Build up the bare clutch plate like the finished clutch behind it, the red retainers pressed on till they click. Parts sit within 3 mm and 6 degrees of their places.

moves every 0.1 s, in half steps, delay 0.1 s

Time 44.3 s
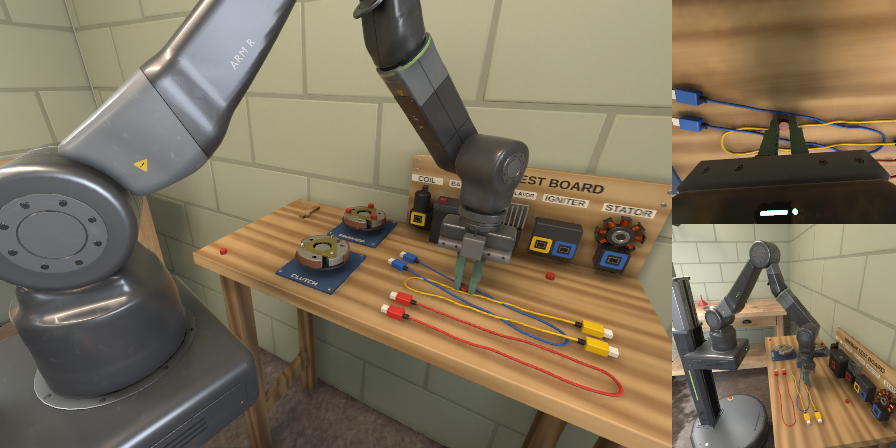C525 R560587364500600500586500449014e505454355

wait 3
R497482500
R497462500
R496434499
R489416500
R463426505
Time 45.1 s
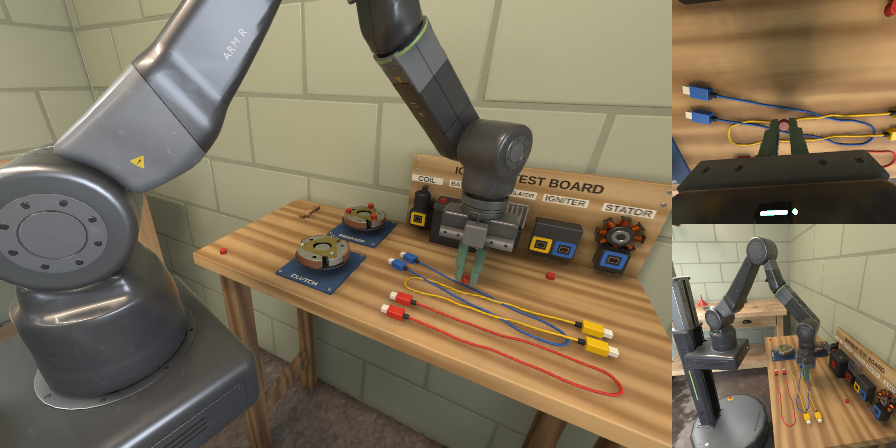C525 R560576364500600500586500449014e498447352

R435450514
R412474519
R398492522
R391500523
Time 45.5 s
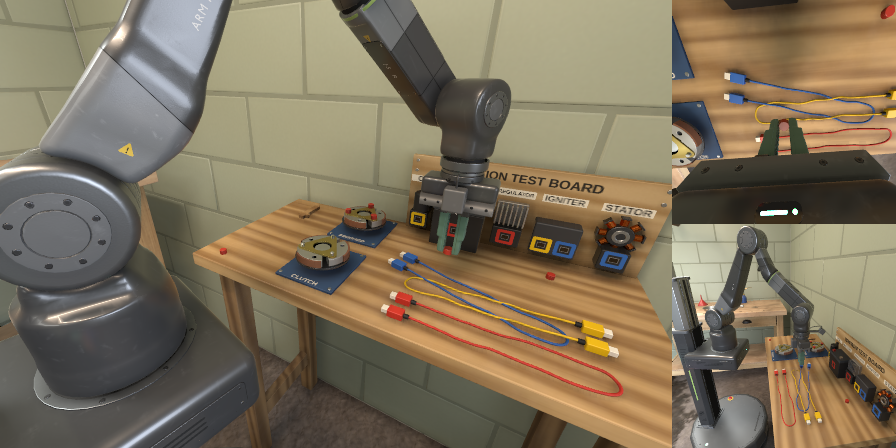C525 R542567368500600500586500449014e484438351

R390500522
R391500520
R392500522
R395500522
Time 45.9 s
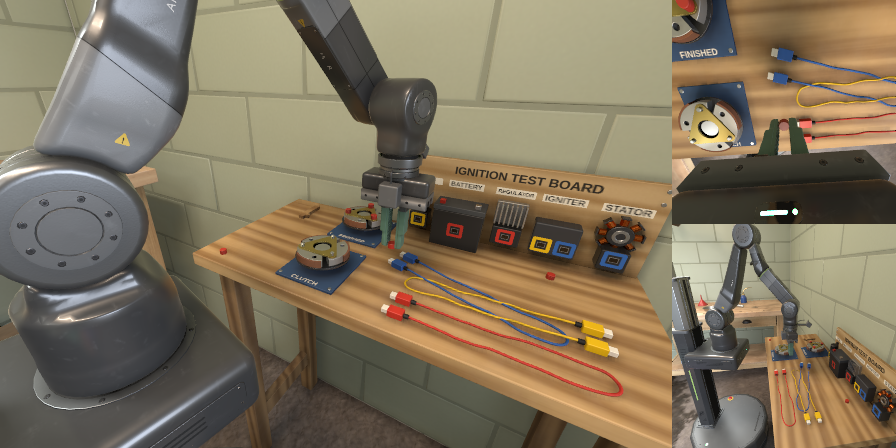C525 R518567373501600500586499449014e470432352

R401500519
R421504514
R446510511
R473514507
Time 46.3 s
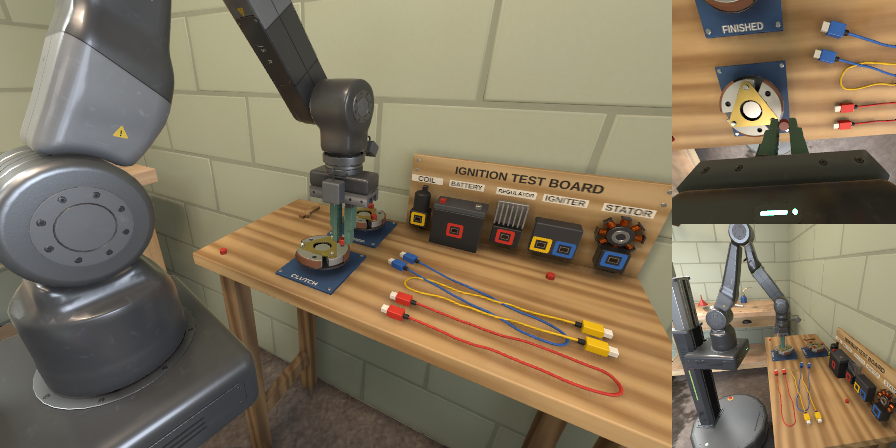C525 R502568376501600500586499449014e461429353

R490516501
R499512499
R499506499
R500502500
